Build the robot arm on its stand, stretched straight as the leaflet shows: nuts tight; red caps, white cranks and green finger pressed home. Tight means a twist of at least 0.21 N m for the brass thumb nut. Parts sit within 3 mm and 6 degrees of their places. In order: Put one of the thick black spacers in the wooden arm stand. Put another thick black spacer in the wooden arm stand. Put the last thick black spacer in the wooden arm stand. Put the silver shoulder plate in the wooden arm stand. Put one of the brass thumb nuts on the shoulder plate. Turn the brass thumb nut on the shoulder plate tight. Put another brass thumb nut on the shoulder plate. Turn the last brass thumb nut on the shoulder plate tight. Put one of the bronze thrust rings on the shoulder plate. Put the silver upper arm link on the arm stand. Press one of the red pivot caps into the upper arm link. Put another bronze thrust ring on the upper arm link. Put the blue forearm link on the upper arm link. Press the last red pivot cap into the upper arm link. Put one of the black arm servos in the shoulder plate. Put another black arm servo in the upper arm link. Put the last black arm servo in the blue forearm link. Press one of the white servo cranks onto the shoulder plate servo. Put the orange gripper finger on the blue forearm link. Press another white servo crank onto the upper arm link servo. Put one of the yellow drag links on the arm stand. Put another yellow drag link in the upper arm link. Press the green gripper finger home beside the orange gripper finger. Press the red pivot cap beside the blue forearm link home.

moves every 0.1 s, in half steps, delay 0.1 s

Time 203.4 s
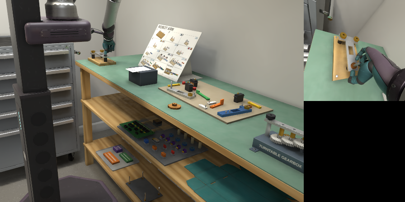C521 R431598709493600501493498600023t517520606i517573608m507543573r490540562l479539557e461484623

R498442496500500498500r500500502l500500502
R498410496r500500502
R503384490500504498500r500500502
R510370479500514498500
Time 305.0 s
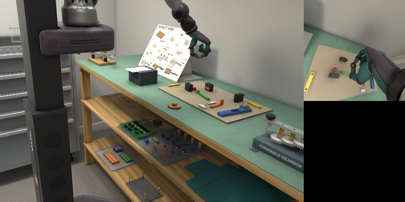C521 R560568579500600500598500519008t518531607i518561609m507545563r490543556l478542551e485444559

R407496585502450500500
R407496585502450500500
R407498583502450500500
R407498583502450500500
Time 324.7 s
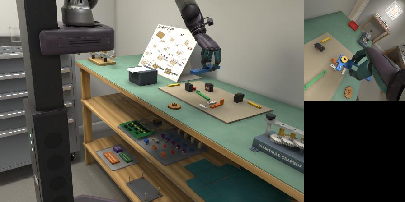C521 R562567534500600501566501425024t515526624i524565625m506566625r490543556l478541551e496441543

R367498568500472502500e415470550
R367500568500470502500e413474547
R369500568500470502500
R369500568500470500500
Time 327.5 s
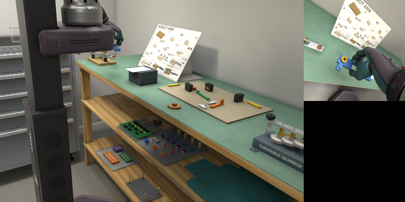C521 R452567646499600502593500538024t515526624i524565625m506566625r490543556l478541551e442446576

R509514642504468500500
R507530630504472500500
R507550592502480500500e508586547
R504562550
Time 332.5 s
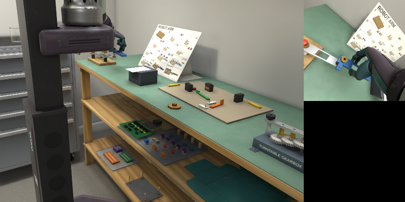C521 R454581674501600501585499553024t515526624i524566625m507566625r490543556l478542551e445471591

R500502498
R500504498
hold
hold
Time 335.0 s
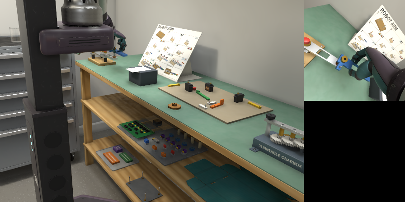C521 R455581674501600498582500557024t516526624i524566625m507565625r490543556l478542551e447471591

hold
R498500496
hold
R499500494
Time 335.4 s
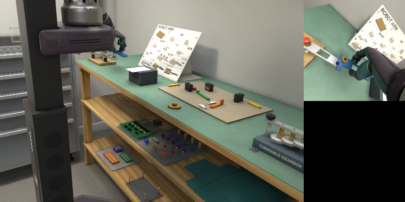C521 R454581674501600498582500557024t515526624i524565625m507566625r490543556l478542551e447471591

R500500496
R500502498
R500502498
hold
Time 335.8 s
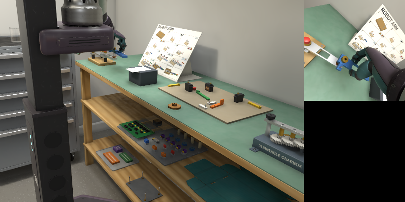C521 R454582674501600498582500557024t515526624i524565625m507566625r490543556l478542551e447471591

hold
hold
R500494496
R500490496
R500484498
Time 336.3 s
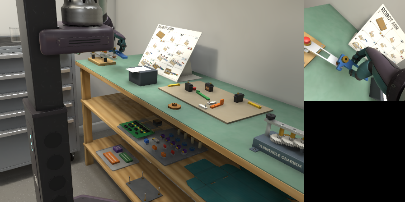C521 R454582674501600498582500557024t514526624i524565625m507566625r490543556l478542551e447472591

R500482498
R500484496
hold
R500494496
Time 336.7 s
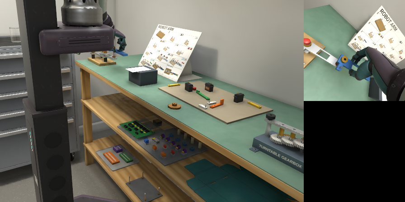C521 R454580674501600498582500557024t515526624i524565625m507566625r490543556l478542551e447470591

hold
Rt503523493
hold
R500498496500502498500
R499500494498504496500
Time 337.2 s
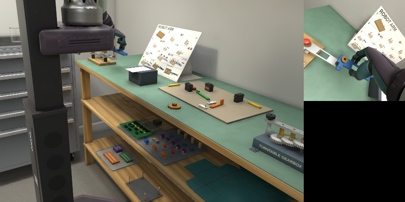C521 R454579674501600498582500557024t515526624i524565625m507566625r490543556l478542551e447470591

R497502494498506496500
hold
hold
hold
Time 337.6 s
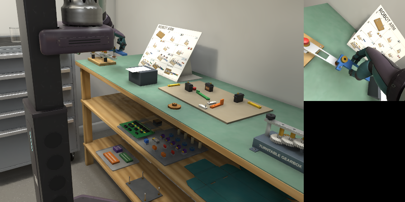C521 R454580674502600497583500555024t515526624i524565625m507566625r490543556l478542551e446471591

hold
R502498496
R501502494500498500500
hold
R501502494
R502500496
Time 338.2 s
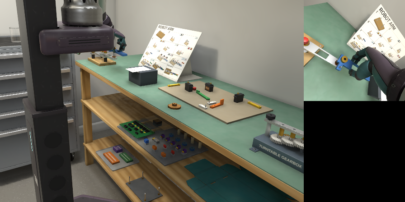C521 R455581674503600497583500555024t515526624i524565625m507566625r490543556l478542551e446471591

R502500498
R500500500
R498500498
hold
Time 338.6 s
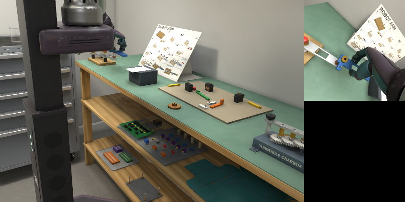C521 R455581674503600497583500556024t515526624i524565625m507566625r490543556l478542551e446472591

hold
R499498494
R502500496
hold
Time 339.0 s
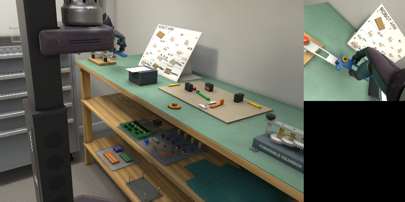C521 R454581674502600497583500556024t515526624i524566625m507566625r490543556l478542551e446472591

R500502498
R500502498
hold
hold
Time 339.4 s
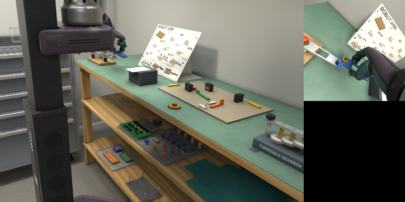C521 R455582674502600497583500556024t515526624i524565625m507566625r490543556l478542551e446472591

hold
hold
R500496498493498495500
R500496500487498491500
R498500502487498491500
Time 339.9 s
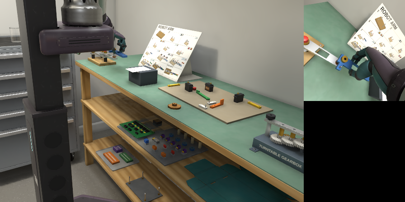C521 R455582674503600496583500556024t516526624i524566625m507566625r490543556l478542551e446473592

R498504502
R500504500
R500506496e490510503
R500506496
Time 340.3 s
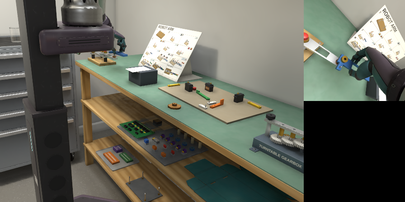C521 R455583674507599490583500556024t515526624i524566625m507566625r490543556l478542551e446476593

R498508498
R498508498
R500508498
hold
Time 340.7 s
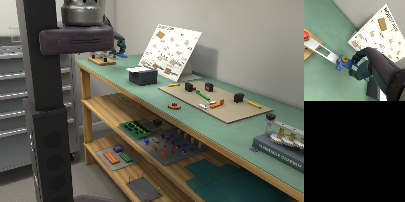C521 R455584674507599490583500556024t515526624i524565625m507566625r490543556l478542551e445477593

hold
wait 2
R500498496
R502500496
R500502498
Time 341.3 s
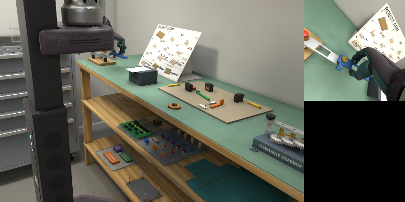C521 R455585674507599490583500556024t515526624i524565625m507566625r490543556l478542551e445478593

R500504500
R500506498
R500506496
R500506496
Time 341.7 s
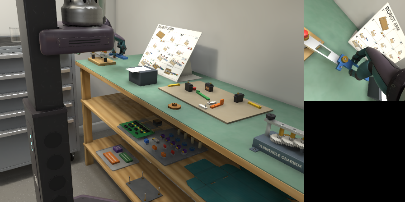C521 R455586674507599490583500556024t515526624i524565625m507566625r490543556l478542551e445479593

R498506498
R498508498
R500508498
hold
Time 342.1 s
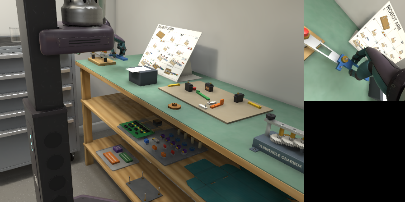C521 R455588674507599490583500556024t515526624i524565625m507566625r490543556l478542551e444480594

hold
hold
Rt502518495i499492498m499491497
Rt500506499i500497499m500497499
Rt500499500i500501500m500501500
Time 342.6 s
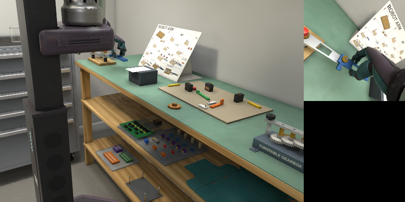C521 R455589675507599490583500556025t515526624i524566625m507566626r490543556l478542551e444480594

Rt500497500i500503500m500503500
Rt500495500i500505500m500505500
Ri500506500m500505500r500498503l501498503
Rt500499500i500503500r500499503l500499503
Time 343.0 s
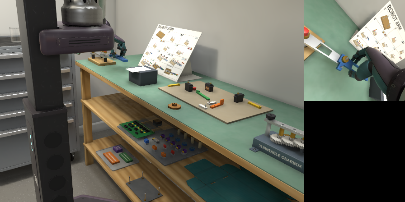C521 R455589675507599490583500556033t515522625i524570625m507570626r490543556l478542551e444480594

Rr500498506l500499504
Rr500499503l500499502
Rl501498504
R500496496r500498503
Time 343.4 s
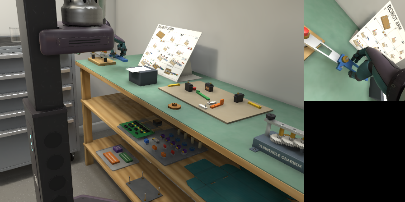C521 R455589675507599490583500556036t515521625i524572626m507572626r490541561l478540555e444481594

R500484496l501499503
R500464496502500502500r500499503
R500434496504500502500l500500502
R503408494504498504500r500501501
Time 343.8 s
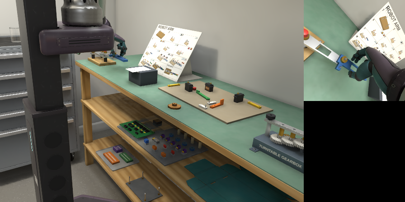C521 R455586675506599491583500556036t515521625i524572626m507572626r490539564l479539559e445479594

R522396479504490504500r500501501e524408465
R544400461502482504500e539394451
R571428437502472504500r500500501e554394443
R589458421503464506500e563406438
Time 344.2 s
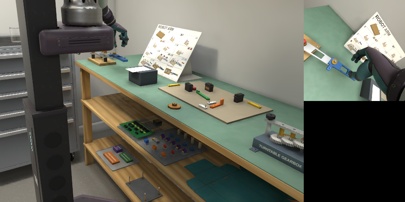C521 R459570671505600493579500561036t515521625i524572626m507572626r490540566l478539560e448465588

R600482412501458506500e567420438
R604494407501456506500
R604496405503456506500
R604498405503456506500
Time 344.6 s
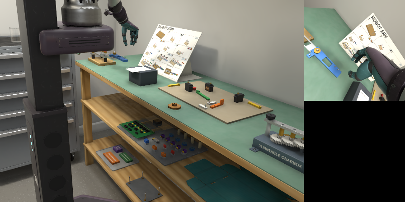C521 R475567658504600495563501578036t515521625i524572626m507572626r490540566l478539560e459450578

R598498408503458506500
R592500411500460504500
R590502413500460504500
R594502410502458504500
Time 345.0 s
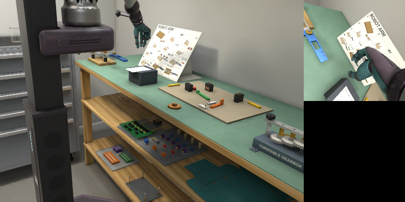C521 R491567644502600498543501590036t515521625i524572626m507572626r490540566l478539560e468443570

R593500415503460506500
R582496426504466504500
R556494449504476504500
R531496470
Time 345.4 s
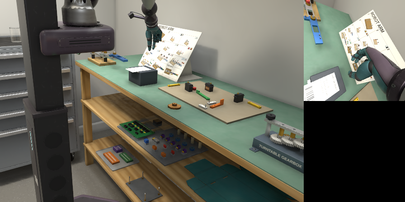C521 R505567631500600499523501597036t515521625i524572626m507572626r490540566l478539560e491444554

hold
hold
hold
hold
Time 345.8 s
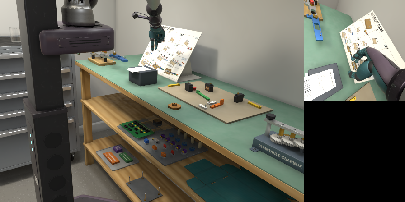C521 R508567629499600500519500598036t515521625i524572626m507572626r490540566l478539560e497445548

hold
Rt500496501i499506501m499495497
Rt500485502i497517502m498482485
Rt500474500i496526500m499472465
Rt500472497i494526497m500479461
Ri493517496m501491467
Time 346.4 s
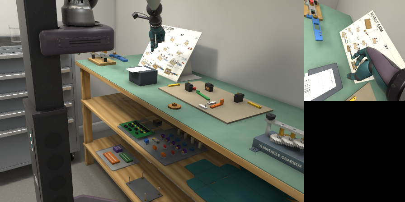C521 R508567629499600500519500598049t515507626i522589627m505553609r490540566l478539560e497445548

Rm501498486
Ri498502499m501499493
Rm500500496
hold
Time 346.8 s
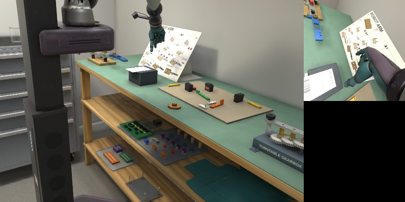C521 R508567629499600500519500598071t515489623i515605624m506543577r490540566l478539560e497445548

hold
R521498477500490500500t500506502i499495502
R547498456500478500500t501516500i500482497
R577498433500468500500t500516498i500483498
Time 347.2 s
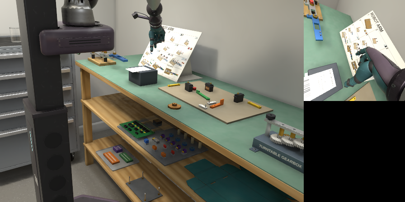C521 R508567629499600500518500598070t515489623i515605624m506544574r490540566l478539560e497445548

R593498419500460500500t500512496i500488494
R600500412500458500500t500509490i501488484
R604500407500456500500t501511485i501489486
R604500405500456500500t501511487i501491490e544528444
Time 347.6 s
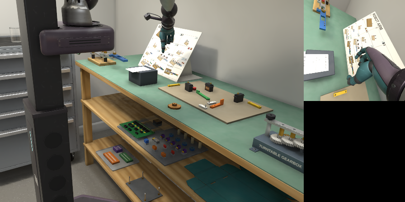C521 R522567618500600500498500600040t515508620i515582617m506544574r490540566l478539560e505447538

R606498405500454500500t501512492i501491498e541532453
R606498405500454500500t501510498i501495500e542540461
R606500407500454502500t501504499i501495500e542548465
R606510407500456502500i500497500e545560471
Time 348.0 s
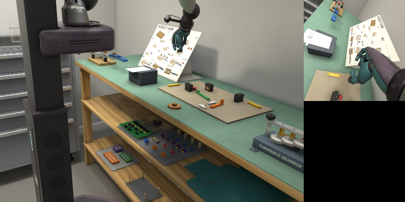C521 R539567603500600500473500596020t517522607i517570608m506544574r490540566l478539560e512452529

R600524410500458500500t500499500
R586554423500464500500t500502500
R563584440500472500500t500501500
R538612463500482500500t500503499i501496499r500500499l501501499
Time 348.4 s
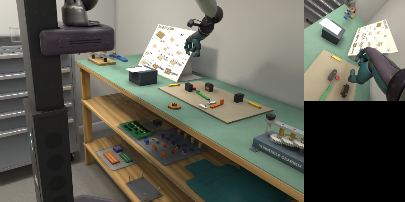C521 R556570589500600500451500587017t517524607i517568608m506544574r490540566l478539560e519463524

R518624480t500502500i500499500r500501500l501500500
R505614491t500504499i501496498m500500499r500500499l500500499
R500594496t500501500i500501500m500500501r500500501l500500501
R498560498m500500501l500501500
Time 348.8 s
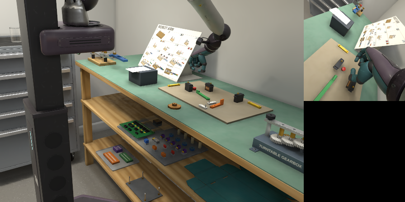C521 R561589584499600500444499583013t517527606i518566607m506544574r490540566l479539560e526480525

R498530500i499502501l501500500
R498510500
hold
hold
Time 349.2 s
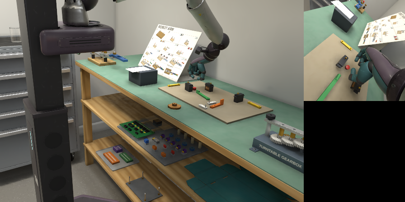C521 R561597584500600500444500583013t517527606i517567608m506544574r490540566l479539560e527486526

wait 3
R498498500
hold
hold
R496520500
R494540501
R494554501
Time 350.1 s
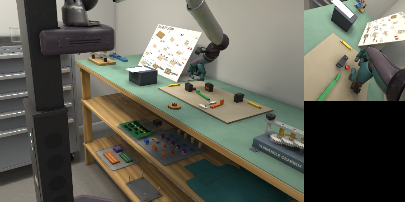C521 R561598584500600500444500583013t517527606i517567608m506544574r490540566l479539560e527486526

R496552500
R496548500
R498542500
R498528500
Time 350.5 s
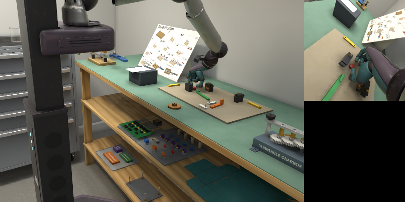C521 R560607585500600500444500583013t517527606i517567608m506544574r490540566l479539560e528493527

hold
hold
hold
Rt500505500i500495500
hold
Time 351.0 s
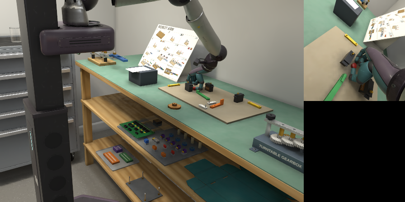C521 R560610585500600500444500583013t517527606i517567608m506544574r490540566l479539560e528497527

Ri500495500
Ri501495500
Ri500497500
Rt501500499i501497498m500500499r500500499
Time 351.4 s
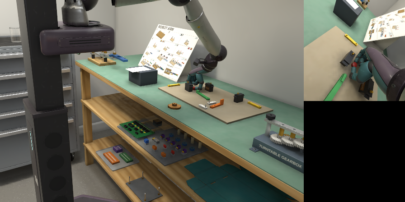C521 R560610585500600500444500583006t517531606i518562608m506543574r490540566l479539560e528497527

Rt501504498i501495497m500500497r500500497l500500498
R498500498t501507497i501493496l500500497
Rm500500497r500500497
Rt500508497i501491497m500500497r500500497l501500497
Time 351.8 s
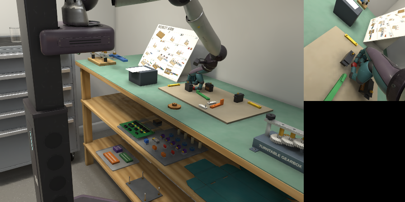C521 R560610585500600500444500583005t518532606i518560607m506544572r490540564l479539558e528497527

Rm500500497r500500497
Ri502491496m500500497r500500497l501501498
Rm500500497r500500497l500500498
hold
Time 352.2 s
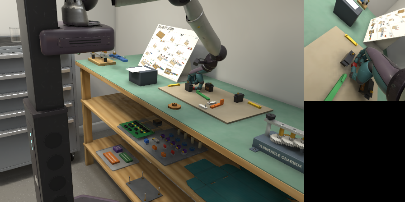C521 R560610585500600500444500583004t518533606i518560608m506544568r490540561l480539555e528496527

Rm500500497r500501497l500500498
R498490498
R498476498
R500448498t501507497m500501498r499501499l500501499
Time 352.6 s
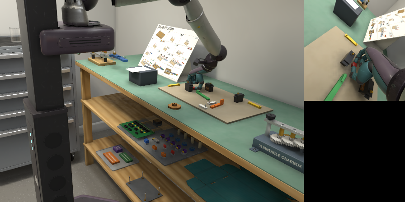C521 R560610585500600500444500583004t518533606i519560608m506544565r491540558l479540552e528496527

R500416498
R500388498e487410491
R498370498r500502499l500501499e481398490
R492362503500500502500e475398495
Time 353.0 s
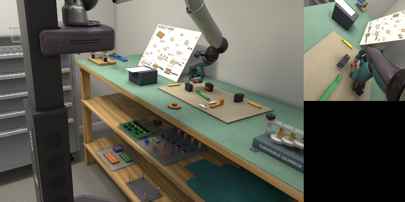C521 R561598585500600500444500583005t518533606i519560608m506545563r490541557l479541552e527487526

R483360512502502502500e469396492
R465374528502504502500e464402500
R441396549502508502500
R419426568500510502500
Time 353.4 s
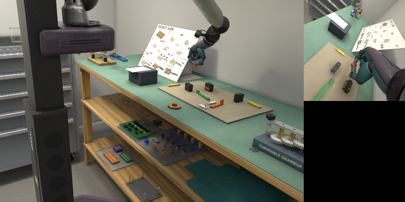C521 R559576587500600501445499583005t518533606i519560608m506545563r490543556l478541551e522469524

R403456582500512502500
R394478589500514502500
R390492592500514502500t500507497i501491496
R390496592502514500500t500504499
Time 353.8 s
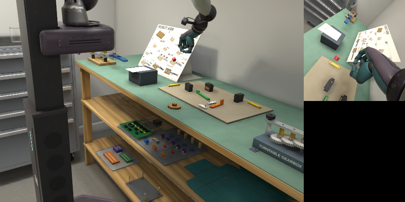C521 R545567599499600501450498587000t518538604i520553604m506545563r490543556l478541551e516458528

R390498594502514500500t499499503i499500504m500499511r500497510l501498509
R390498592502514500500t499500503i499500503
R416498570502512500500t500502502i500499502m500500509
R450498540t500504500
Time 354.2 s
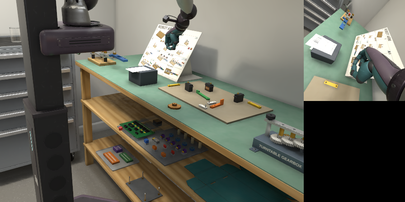C521 R527567614499600502457498590000t518539606i519552607m506543571r490540564l479539558e511454536

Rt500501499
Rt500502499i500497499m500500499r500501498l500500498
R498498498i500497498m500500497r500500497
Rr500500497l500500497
